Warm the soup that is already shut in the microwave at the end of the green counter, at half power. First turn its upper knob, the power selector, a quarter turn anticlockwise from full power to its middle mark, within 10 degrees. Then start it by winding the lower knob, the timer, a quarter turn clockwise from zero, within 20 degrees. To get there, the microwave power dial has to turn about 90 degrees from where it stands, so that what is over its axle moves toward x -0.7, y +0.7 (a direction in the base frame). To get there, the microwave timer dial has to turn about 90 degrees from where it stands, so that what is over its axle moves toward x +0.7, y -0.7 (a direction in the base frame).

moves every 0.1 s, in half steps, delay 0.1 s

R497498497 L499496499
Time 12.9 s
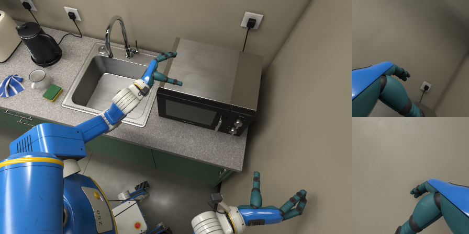C565 R571656272557519580580464452096t515488623i521606624m504606625e518734214 L503672378595522523519520404096t515512623i521394624m504394625e426741356

B499501504
L497498497 B498504516
R497496500 B496509532
B494513547
B492516559
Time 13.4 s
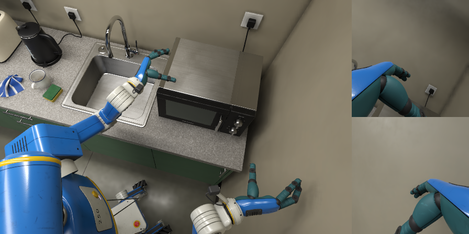C565 R568657282552519583583464457096t515488623i521606624m504606625e518734220 L493671383593522529524521405096t515512623i521394624m504394625e419741357

B491518568
L488498508 B490519573
B490519574
B490518570
B492516563
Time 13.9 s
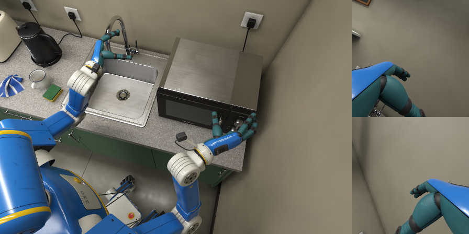C565 R543656327530520593591464478096t515488623i521606624m504606625e512734252 L446672407583522551547520414096t515512623i521394624m504394625e383741361

B493514552
B495510537
B497506521
hold
R510500491
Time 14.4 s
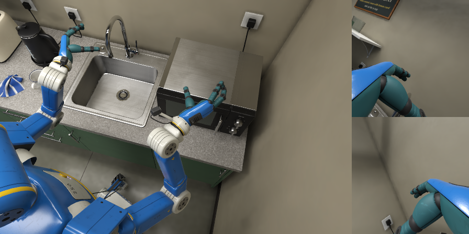C565 R524656348517520597593463491096t515488623i521606624m504606625e504734272 L416672414575522562559520422096t515512623i521394624m504394625e359741359

hold
hold
hold
hold
hold
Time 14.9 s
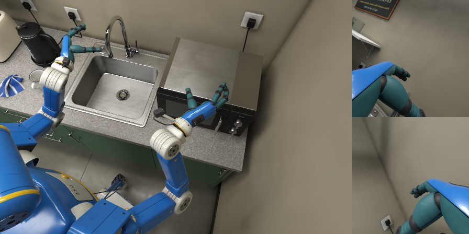C565 R525656347517520597593464491096t515488623i521606624m504606625e504734272 L418672413575522562559521422096t515512623i521394624m504394625e359741359

hold
hold
hold
hold
R514518495502502509500t500511501i500489501m500488500
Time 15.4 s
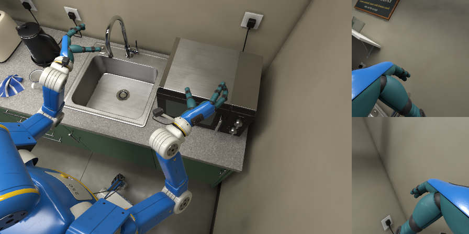C565 R525656347517520597593464491096t515488623i521606624m504606625e504734272 L418672413575522562559520422096t515512623i521394624m504394625e359741359

R533542495507502517500
R553570493511504528500t500513501i500487500m500488500
R561586491512506535500t500503500i500501500m500499500
R566596490513508539500t500509501i500495501m500497500e455552470
R564596488515506538500t500504500i500495500m500495500
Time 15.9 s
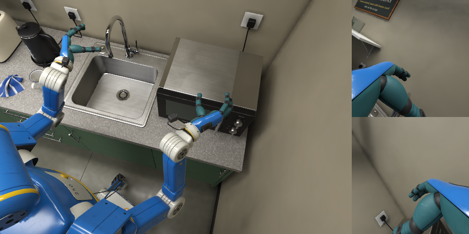C565 R537673346516515597598487486076t515502625i521593626m504594625e495744267 L418672413575522562559520422096t515512623i521394624m504394625e359741359

R563600487515506538500i500497500m500495500
R560600486513506539500t500501499i500498499m500496500
R557600486513508539500t500507500i500496500m500497500e471530470
R555600486513508539500t501518499i500488500m500493499e485524459
R553604482513508539500t500499500i500501500m500499500e482522462
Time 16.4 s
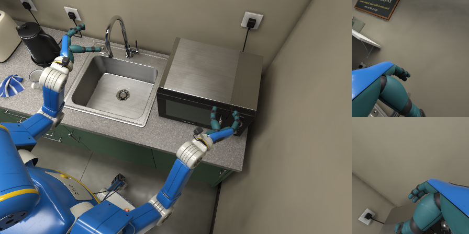C565 R550695344517510598597517481062t515510625i521586626m504587625e487752262 L418672413575522562559520422096t515512623i521394624m504394625e359741359

R552602480513506539500i500504500m500502500e481518469
R548600481515506538500e488514465
R545600481515506538500e490512468
R541602480513508539500e484514479
R539602478513508539500e485512486
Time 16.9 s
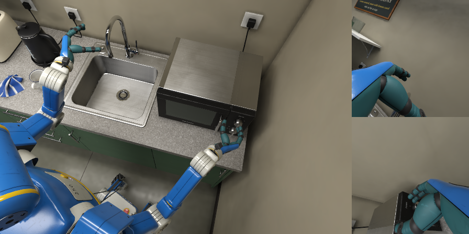C565 R564723340521504598583552481065t515507624i521587626m504587625e483757251 L418672413575522562559520422096t515512623i521394624m504394625e359741359

R537602478513506539500e496508477
R537600478515506538500e503504470
R530580479511506530500e503500479
R521560481507504523500
R509530489504502513500
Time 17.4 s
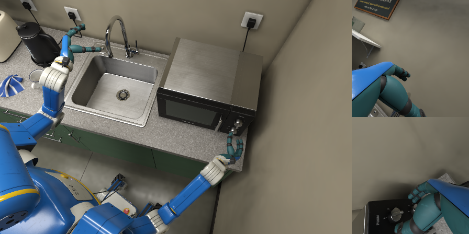C565 R572743335525500597565574483065t515507624i521587626m504587625e482758247 L418672413575522562559521422096t515512623i521394624m504394625e359741359

hold
hold
R497496500
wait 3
R497494497
hold
